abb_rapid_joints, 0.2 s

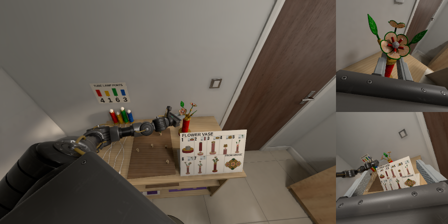R joints -5 71 12 101 -34 44 -100, 500 -427 453, 53 85 -7, 79 -52 -33, 110. L joints 28 45 -50 101 7 -29 -128, 663 279 262, 93 -24 -27, -25 -97 0, 24. Torso joints 925. Base. Head 33 41. Camera 121 45 808, 63 41 -66, 54 -84 0
T_ROB_R: MoveAbsJ [-5.0,70.8,12.0,100.6,-34.4,43.9,-99.9], vmax, fine, tool0;
T_ROB_R: g_MoveTo 110.0;
T_ROB_L: MoveAbsJ [28.0,45.4,-50.2,101.1,7.5,-28.7,-127.6], vmax, fine, tool0;
T_ROB_L: g_MoveTo 24.0;
Set_torso [924.6];
Set_base [0.0,0.0,0.0];
Set_head [32.7,41.3];

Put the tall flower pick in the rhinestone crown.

T_ROB_R: MoveAbsJ [-4.9,70.8,11.8,100.5,-34.4,43.9,-99.9], vmax, fine, tool0;
T_ROB_L: MoveAbsJ [26.2,47.5,-49.9,104.8,8.7,-29.8,-127.7], vmax, fine, tool0;
T_ROB_L: g_MoveTo 35.6;
Set_base [0.0,0.1,0.0];
Set_head [32.6,41.3];
